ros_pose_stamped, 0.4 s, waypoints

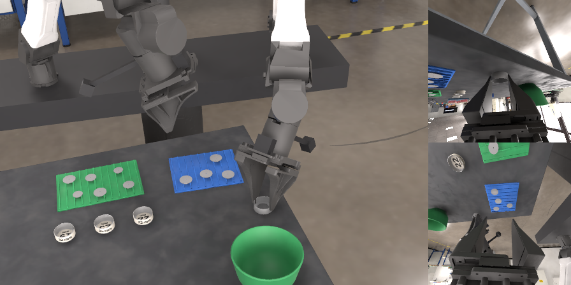R 426 -29 145, 1 41 -91, -99 14 5, 52. L 544 127 15, 46 -45 -76, 71 70 1, 34. Camera 1231 -55 675, -80 11 -59, 17 99 -4
right_pose: {position: {x: 0.4260, y: -0.0286, z: 0.1446}, orientation: {x: -0.635, y: 0.743, z: 0.156, w: 0.142}}
right_gripper: {position: 0.0520}
left_pose: {position: {x: 0.5436, y: 0.1267, z: 0.0149}, orientation: {x: 0.365, y: 0.865, z: -0.128, w: 0.318}}
left_gripper: {position: 0.0338}

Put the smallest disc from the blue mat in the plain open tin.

right_pose: {position: {x: 0.4272, y: -0.0279, z: 0.1462}, orientation: {x: -0.636, y: 0.741, z: 0.157, w: 0.146}}
left_pose: {position: {x: 0.5436, y: 0.1265, z: 0.0149}, orientation: {x: 0.366, y: 0.866, z: -0.128, w: 0.315}}
left_gripper: {position: 0.0438}
